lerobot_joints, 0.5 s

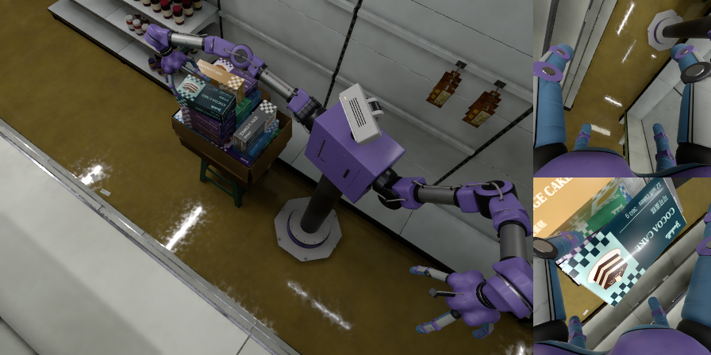R joints -30 112 34 -112 155 40, 324 -816 1201, -18 42 -89, 90 43 2, 166, tips 0 -93 179, 146 0 157, 0 93 179, -144 0 159. L joints 12 145 71 -110 160 -172, 340 566 1558, 0 0 -100, 0 -100 0, 195, tips 0 110 179, 110 0 179, 0 -110 179, -110 0 179. Camera 803 264 2510, -31 -29 -91, -76 65 5
{"right_j1.pos": -30.0, "right_j2.pos": 112.2, "right_j3.pos": 33.8, "right_j4.pos": -111.6, "right_j5.pos": 155.1, "right_j6.pos": 39.6, "right_grip.pos": 85, "right_thumb_x.pos": 0.0, "right_thumb_y.pos": -92.7, "right_thumb_z.pos": 178.8, "right_index_x.pos": 146.1, "right_index_y.pos": 0.0, "right_index_z.pos": 157.3, "right_middle_x.pos": 0.0, "right_middle_y.pos": 92.8, "right_middle_z.pos": 179.1, "right_ring_x.pos": -144.2, "right_ring_y.pos": 0.0, "right_ring_z.pos": 159.3, "left_j1.pos": 12.1, "left_j2.pos": 144.6, "left_j3.pos": 71.2, "left_j4.pos": -109.8, "left_j5.pos": 159.8, "left_j6.pos": -172.4, "left_grip.pos": 100, "left_thumb_x.pos": 0.0, "left_thumb_y.pos": 109.8, "left_thumb_z.pos": 178.8, "left_index_x.pos": 109.9, "left_index_y.pos": 0.0, "left_index_z.pos": 178.8, "left_middle_x.pos": 0.0, "left_middle_y.pos": -109.9, "left_middle_z.pos": 178.8, "left_ring_x.pos": -109.9, "left_ring_y.pos": 0.0, "left_ring_z.pos": 178.8}

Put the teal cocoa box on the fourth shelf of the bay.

{"right_j1.pos": -33.8, "right_j2.pos": 111.4, "right_j3.pos": 30.5, "right_j4.pos": -110.4, "right_j5.pos": 156.5, "right_j6.pos": 39.0, "right_grip.pos": 85, "right_thumb_x.pos": 0.0, "right_thumb_y.pos": -93.1, "right_thumb_z.pos": 178.4, "right_index_x.pos": 146.0, "right_index_y.pos": 0.0, "right_index_z.pos": 157.5, "right_middle_x.pos": 0.0, "right_middle_y.pos": 93.2, "right_middle_z.pos": 178.5, "right_ring_x.pos": -146.4, "right_ring_y.pos": 0.0, "right_ring_z.pos": 157.6, "left_j1.pos": 12.0, "left_j2.pos": 144.6, "left_j3.pos": 71.2, "left_j4.pos": -109.8, "left_j5.pos": 159.7, "left_j6.pos": -172.4, "left_grip.pos": 100, "left_thumb_x.pos": 0.0, "left_thumb_y.pos": 109.8, "left_thumb_z.pos": 178.8, "left_index_x.pos": 109.9, "left_index_y.pos": 0.0, "left_index_z.pos": 178.8, "left_middle_x.pos": 0.0, "left_middle_y.pos": -109.9, "left_middle_z.pos": 178.8, "left_ring_x.pos": -109.9, "left_ring_y.pos": 0.0, "left_ring_z.pos": 178.8}
